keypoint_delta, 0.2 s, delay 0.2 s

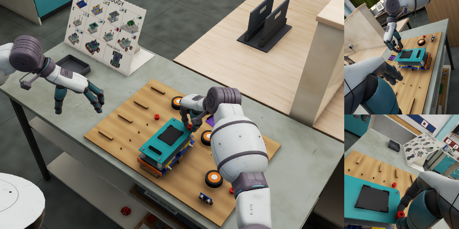R 59 1016 917, -4 100 5, -53 -6 85, 3, tips 16 41 153, 27 73 155, 9 56 87. L -315 920 908, 0 100 0, -99 0 -13, 113, tips 21 9 153, 34 -124 155, 9 -125 155. Base. Camera 1905, 0 72 69, 100 0 0

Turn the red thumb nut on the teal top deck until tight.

R500499500502501496498500503t506496500i496504500m500500500 L500500500t500500500m500499500 B500500500
